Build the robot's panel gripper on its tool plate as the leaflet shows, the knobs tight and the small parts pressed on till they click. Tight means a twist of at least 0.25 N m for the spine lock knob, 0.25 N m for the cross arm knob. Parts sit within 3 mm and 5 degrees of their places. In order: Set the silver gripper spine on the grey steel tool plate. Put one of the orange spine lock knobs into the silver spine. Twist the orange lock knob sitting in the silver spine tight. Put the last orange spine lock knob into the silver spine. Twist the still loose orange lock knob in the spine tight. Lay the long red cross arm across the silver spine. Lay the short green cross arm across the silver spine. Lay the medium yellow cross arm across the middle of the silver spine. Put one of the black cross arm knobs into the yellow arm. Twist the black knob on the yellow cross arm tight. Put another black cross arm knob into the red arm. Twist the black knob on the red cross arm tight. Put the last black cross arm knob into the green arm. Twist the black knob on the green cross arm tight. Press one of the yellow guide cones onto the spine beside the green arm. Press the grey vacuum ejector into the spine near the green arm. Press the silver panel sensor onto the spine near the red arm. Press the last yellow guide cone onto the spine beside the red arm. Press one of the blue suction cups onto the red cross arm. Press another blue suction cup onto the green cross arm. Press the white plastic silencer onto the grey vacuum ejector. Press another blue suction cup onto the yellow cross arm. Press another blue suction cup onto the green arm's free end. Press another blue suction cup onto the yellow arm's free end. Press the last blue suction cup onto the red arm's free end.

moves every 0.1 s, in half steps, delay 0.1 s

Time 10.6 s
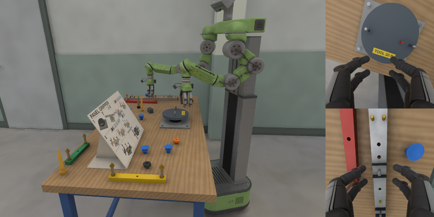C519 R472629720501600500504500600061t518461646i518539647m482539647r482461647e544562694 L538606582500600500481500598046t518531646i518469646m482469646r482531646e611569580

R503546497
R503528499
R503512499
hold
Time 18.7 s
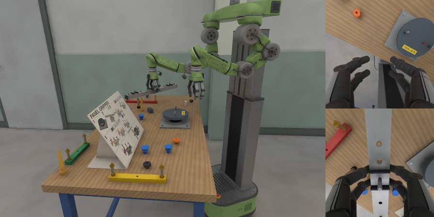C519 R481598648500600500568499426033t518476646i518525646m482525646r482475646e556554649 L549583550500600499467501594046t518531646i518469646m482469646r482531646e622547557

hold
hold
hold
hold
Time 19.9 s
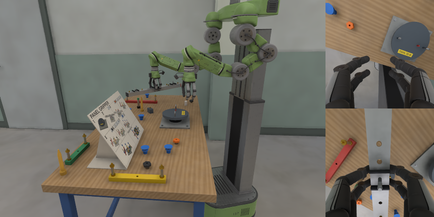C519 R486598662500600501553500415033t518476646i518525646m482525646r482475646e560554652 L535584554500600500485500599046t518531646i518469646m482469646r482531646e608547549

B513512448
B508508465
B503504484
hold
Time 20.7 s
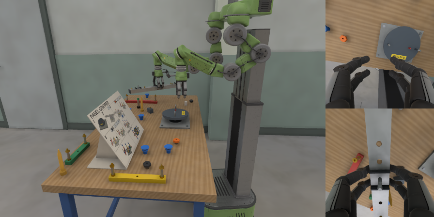C519 R491598673500600500544500410033t518476646i518525646m482525646r482475646e563554654 L528584559500600500495500600046t518531646i518469646m482469646r482531646e600547547

hold
hold
hold
hold
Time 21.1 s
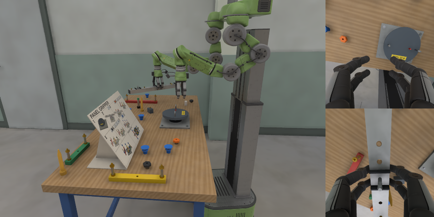C519 R490598673501600500544500410033t518476646i518525646m482525646r482475646e563554654 L527584559500600500495500600046t518531646i518469646m482469646r482531646e599547547

R509490486499496502500 L497500489500492500500
R512490468499490502500 L484502478500482500500
R522488438500478500500 L465502458502466501500
R532486411500470500500 L450502438501450503500
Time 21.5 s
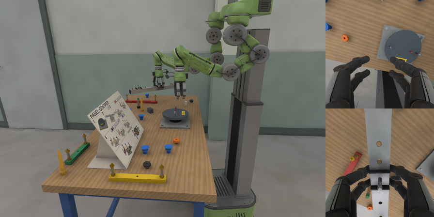C519 R492598669500600500548500412033t518476646i518525646m482525646r482475646e564555653 L525584557500600500487500599046t518531646i518469646m482469646r482531646e598547547

R541486389500462500500 L437494421499436502500
R547484376500458500500 L429482413497428501500
R550484373500456500500 L429470411499426502500
R552484374498456499500 L431464411499424502500
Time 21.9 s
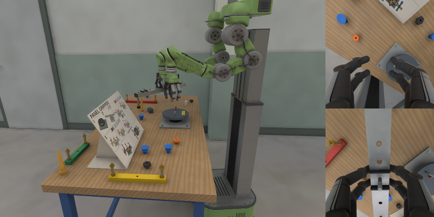C519 R500596646499600501570501428033t518476646i518525646m482525646r482475646e573555646 L511582541501600500444500583046t518531646i518469646m482469646r482531646e585547546

R550486373499456497500 L437456413497422501500
R549486371499458497500e521486479 L440448412497422501500e457476482
R548488373498458499500 L445440414497424501500
R549490371498458499500 L447436416499424502500
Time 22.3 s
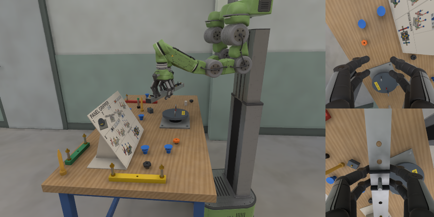C519 R510594620500600501588501452033t518476646i518525646m482525646r482475646e580554642 L498574523500600500409500542046t518531646i518469646m482469646r482531646e570540540

R548498375498460499500 L454436425499430502500
R543504382498462499500 L461442436499440502500
R538516399498466499500e492502472 L474456454497456501500e471472480
R532528418496472499500e493510477 L485470474497472501500e478476485
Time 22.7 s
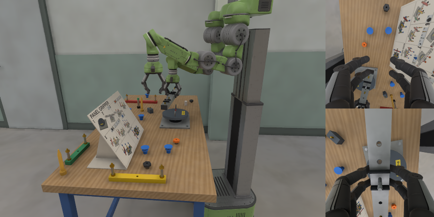C519 R518595595499600501598501479033t518476646i518525646m482525646r482476646e581554637 L488562508501600501400501497046t518531646i518469646m482469646r482531646e558528533

R522538448496482499500e496518486 L496484492e489488495
R512540474e498520493 L500490500499496502500e494492498
R506532494498498499500 Le498500499
R504520501
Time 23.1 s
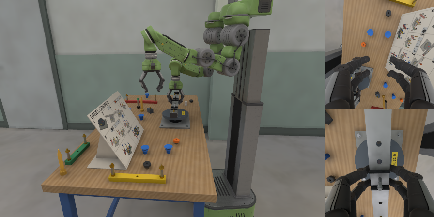C519 R522604585500600500599500490033t518476646i518525646m482525646r482475646e580557633 L487559506500600500401500488046t518531646i518469646m482469646r482531646e555524531

R501506503
hold
hold
hold
hold
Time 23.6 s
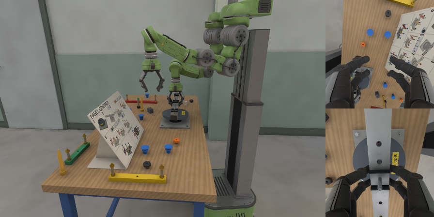C519 R522606585500600500599500490033t518476646i518525646m482525646r482475646e580559633 L487559506500600500401500488046t518531646i518469646m482469646r482531646e555524531

hold
R501494504 L505496504
R500494506 L505496506
hold
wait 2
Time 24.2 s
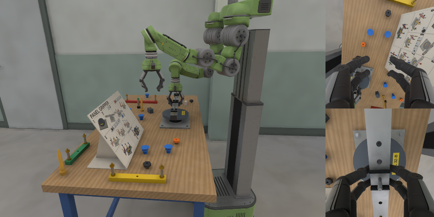C519 R521607586500600500599500490033t518476646i518525646m482525646r482475646e580559634 L487559506500600500401500488046t518531646i518469646m482469646r482531646e555524531

R503496505
R502498507501500503500
R501498509
hold
R503494505
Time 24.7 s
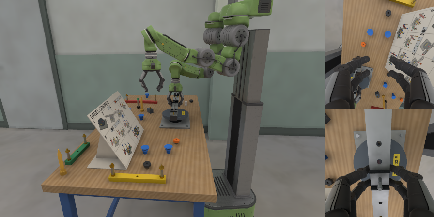C519 R521607587499600500599501490033t518476646i518525646m482525646r482476646e581560634 L487559506500600500401500488046t518531646i518469646m482469646r482531646e555524531

hold
hold
hold
R504494501498500499500
R504498499
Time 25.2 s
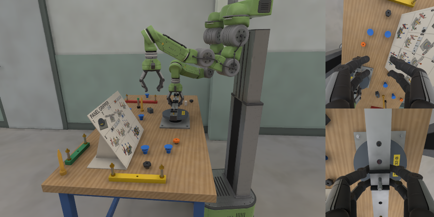C519 R521607587499600500599501490033t518476646i518525646m482525646r482475646e581560634 L487559506500600500401500488046t518531646i518469646m482469646r482531646e555524531

R504502499
R504504499
R504506501
R502506501
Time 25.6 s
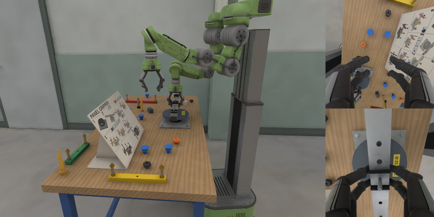C519 R522609587500600500599500490033t518476646i518525646m482525646r482475646e581560634 L487559506500600500401500488046t518531646i518469646m482469646r482531646e555524531

R501506503
R503504503
R504504501
R504504501 L505498504
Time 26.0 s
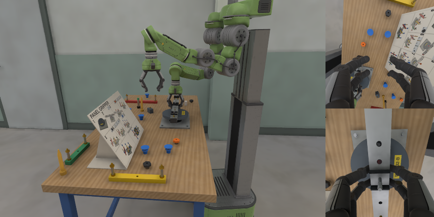C519 R522612587500600500599500490033t518476646i518525646m482525646r482475646e581561635 L487559506500600500401500488046t518531646i518469646m482469646r482531646e555524531

R502506501
R501506503
R503506503
R503504503
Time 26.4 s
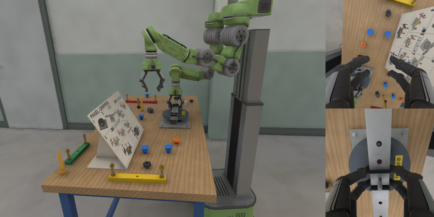C519 R522614587500600500599500490033t518476646i518525646m482525646r482475646e582563635 L487559506500600500401500488046t518531646i518469646m482469646r482531646e555524531

R504506501
R504506501
R504504501
R503504503
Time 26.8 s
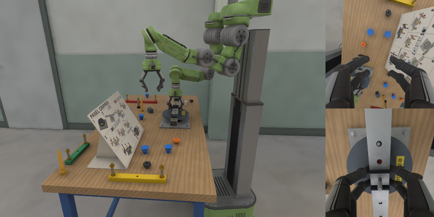C519 R522617587500600500599500490033t518476646i518525646m482525646r482475646e582564635 L487559506500600500401500488046t518531646i518469646m482469646r482531646e555524531

R503506503
R504506501
R504502501
hold
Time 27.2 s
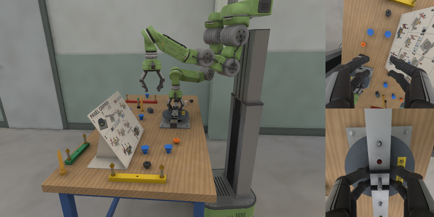C519 R522619587500600500599500490033t518476646i518525646m482525646r482475646e582564635 L487559506500600500401500488046t518531646i518469646m482469646r482531646e555524531

hold
R504500501t500518494i500474490m500475491r500525491
R502498501t500504499i500493499m500494499r500506499
R504496501t500499500i500501500m500501500r500499500
R502494501t500499500i500501500m500501500r500499500
R502482501t500499500i500502500m500502500r500499500
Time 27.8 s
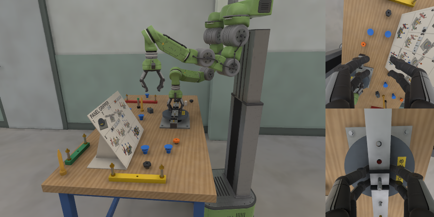C519 R522619587500600500599500490036t518474646i518526646m482526646r482474647e582564635 L487559506500600500401500488046t518531646i518469646m482469646r482531646e555524531

R502466501t500499500i500502500m500502500r500499500
R503442503t500493500i500507500m500507500r500493500
R503424505t500492500i500507500m500507500r500493500
R498426512501502498500t500494500
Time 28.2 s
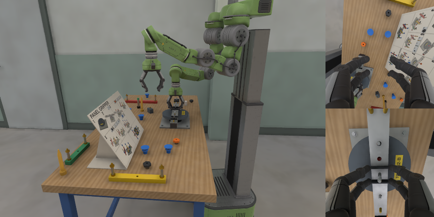C519 R522612586500600499599500490042t518471646i518529646m482529646r482471647e582562635 L487559506500600500401500488046t518531646i518469646m482469646r482531646e555524531

R494440525501506498500t500500501i500499500m500499500r500501500
R482458557501514498500t500507500i500491499m500491499r500509499
R470468589500522500500t500501500i500498500m500498500r500502500
R460480613500528500500t500504499i500495499m500495499r500506499
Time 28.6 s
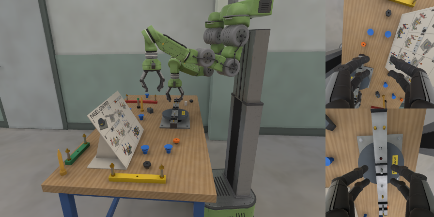C519 R520599592500600499599500485048t518468647i518532646m482531646r482469646e581556636 L487559506500600500401500488046t518531646i518469646m482469646r482531646e555524531

R457488625502530501500t500499500i500502501m500502501r500497501
R455496631503532499500m500502501
R457500631503532499500
R455504631502534501500i500501500r500499500
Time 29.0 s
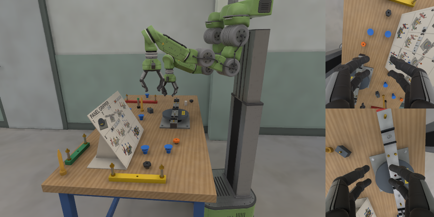C519 R511597616500600499594499465044t518470646i518530647m482530646r482470647e581555641 L487559507500600500401500488046t518531646i518469646m482469646r482531646e555524531

R455506631502532501500e475494519
R455508631502532501500
R455508631502532501500
R454510632504534501500
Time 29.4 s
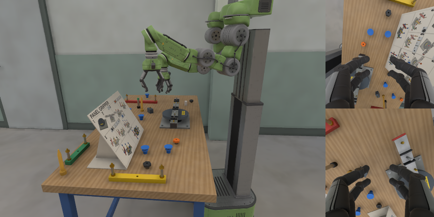C519 R502598642500600498583499445045t518469646i518531647m482531647r482469647e576554645 L487559506500600500401500488046t518531646i518469646m482469646r482531646e555524531

R454510632504534501500
R455510631502532501500
R456510629501532503500 L502498501
R455510631501532503500
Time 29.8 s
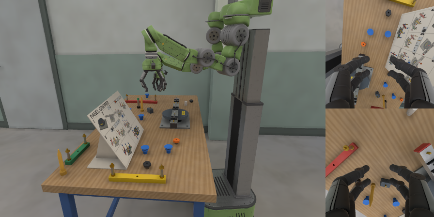C519 R492600668501600499568499427046t518469646i518531647m482531647r482469647e565553652 L487559507500600500401500488046t518531646i518469646m482469646r482531646e555524531

R457510629504532501500
R459508630504532501500
R462508628501534503500
R464506616501536503500
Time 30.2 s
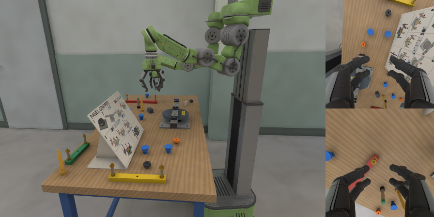C519 R483602695501600499550499414046t518469646i518531647m482531647r482469647e552550664 L487559507500600500401500488046t518531646i518469646m482469646r482531646e555524531

R466504601503538503500
R475500572503532503500
R484498543503524503500
R495498517
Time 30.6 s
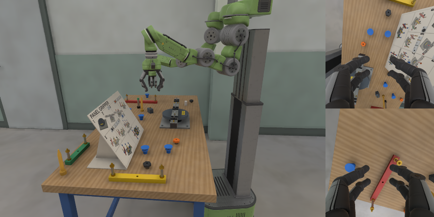C519 R475604716500600499526499403046t518469646i518531647m482531647r482469647e542544678 L487559507500600500401500488046t518531646i518469646m482469646r482531646e555524531

R501498504502504501500
hold
hold
hold
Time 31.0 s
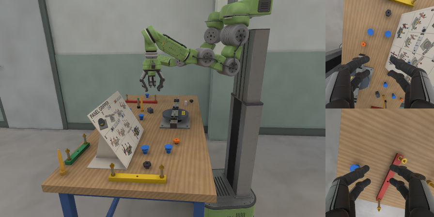C519 R475604718500600500523500403046t518469646i518531647m482531647r482469647e541543678 L487559507500600500401500488046t518531646i518469646m482469646r482531646e556524531

hold
R501498498
R501498496
hold
hold
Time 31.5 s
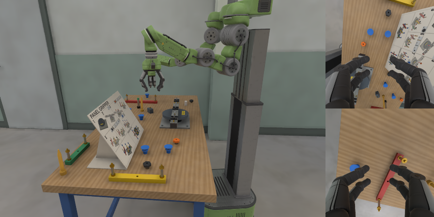C519 R475604718500600500523500403046t518469646i518531647m482531647r482469647e541543678 L487559507500600500401500488046t518531646i518469646m482469646r482531646e555524531

hold
B502499504
B507497515
B514495530
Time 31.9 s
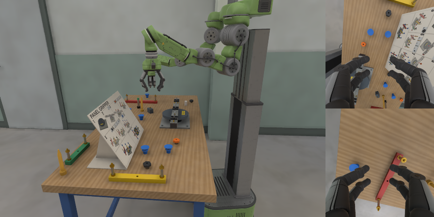C519 R474604717500600500524500403046t518469646i518531647m482531647r482469647e541543678 L487559506500600500401500488046t518531646i518469646m482469646r482531646e555524531

B521493546
B528491559
B532490569
B535489574
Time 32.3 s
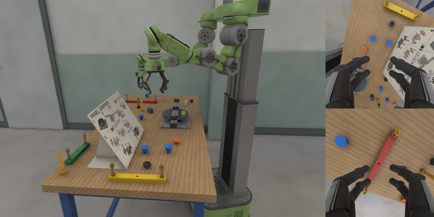C519 R449604698500600500537500407046t518469646i518531647m482531647r482469647e523543670 L492559492500600500403500474046t518531646i518469646m482469646r482531646e555524526

B534489575
B533489572
B529491564
B525492553
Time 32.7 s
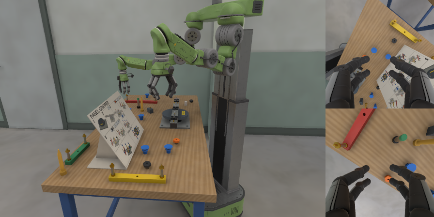C519 R414604660500600500557500418046t518469646i518531647m482531647r482469647e491544648 L503559469500600500412500453046t518531646i518469646m482469646r482531646e558524517

B518494539
B510496523
hold
hold
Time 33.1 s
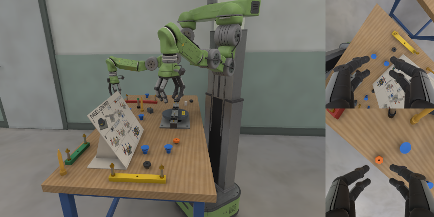C519 R404604645500600500563500423046t518469646i518531647m482531647r482469647e483544640 L508559461500600500416500446046t518531646i518469646m482469646r482531646e560524514

hold
hold
hold
hold
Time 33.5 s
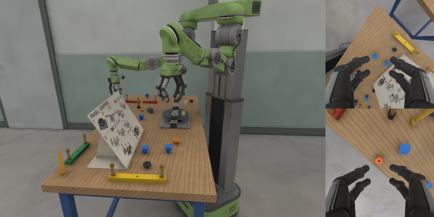C519 R406604647500600500563500422046t518469646i518531647m482531647r482469647e482543640 L509559462500600500416500446046t518531646i518469646m482469646r482531646e560524514

hold
hold
hold
hold
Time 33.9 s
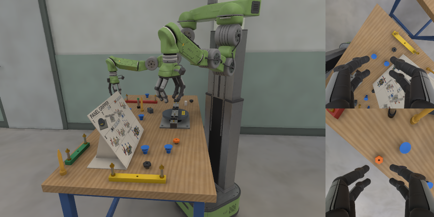C519 R405604646500600500563500422046t518469646i518531647m482531647r482469647e482543640 L508559462500600500416500446046t518531646i518469646m482469646r482531646e559524514

hold
R503506499e496506499 L502508501e497510497
R501524498e496522499 L500524500e497524497
R503540499e496538499 L500542500e497540497
